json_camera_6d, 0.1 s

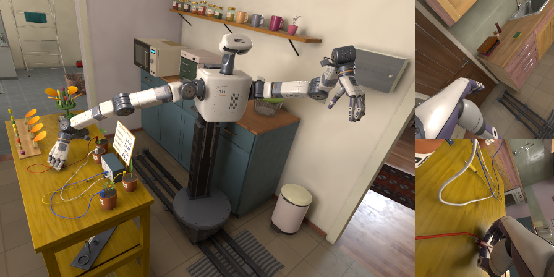R -781 153 1273, -49 81 32, 32 51 -80, 4, tips 17 32 106, 18 58 108, 6 44 74, -10 40 66, -21 39 60. L 531 -106 973, -13 86 49, -32 -51 80, 96, tips 15 12 123, 21 -106 124, 4 -106 125, -13 -107 122, -28 -104 102. Base. Camera 857, 12 -86 -49
{"right": {"position": [-0.781, 0.153, 1.273], "rotation": [0.812, 0.293, 0.505, 0.317, 0.506, -0.802], "gripper": 0.004, "thumb": [0.017, 0.032, 0.106], "index": [0.018, 0.058, 0.108], "middle": [0.006, 0.044, 0.074], "ring": [-0.010, 0.040, 0.066], "little": [-0.021, 0.039, 0.060]}, "left": {"position": [0.531, -0.106, 0.973], "rotation": [-0.938, 0.060, -0.343, -0.324, -0.506, 0.799], "gripper": 0.096, "thumb": [0.015, 0.012, 0.123], "index": [0.021, -0.106, 0.124], "middle": [0.004, -0.106, 0.125], "ring": [-0.013, -0.107, 0.122], "little": [-0.028, -0.104, 0.102]}, "base": [0.000, 0.000, 0.000]}

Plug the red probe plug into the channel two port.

{"right": {"position": [-0.782, 0.154, 1.274], "rotation": [0.812, 0.292, 0.506, 0.317, 0.507, -0.802], "gripper": 0.000, "thumb": [0.017, 0.034, 0.105], "index": [0.019, 0.055, 0.106], "middle": [0.006, 0.044, 0.072], "ring": [-0.010, 0.040, 0.063], "little": [-0.021, 0.040, 0.058]}, "left": {"position": [0.530, -0.106, 0.973], "rotation": [-0.938, 0.060, -0.343, -0.325, -0.506, 0.799], "gripper": 0.096, "thumb": [0.015, 0.012, 0.123], "index": [0.021, -0.106, 0.124], "middle": [0.004, -0.106, 0.125], "ring": [-0.013, -0.107, 0.122], "little": [-0.028, -0.104, 0.102]}, "base": [0.000, 0.000, 0.000]}
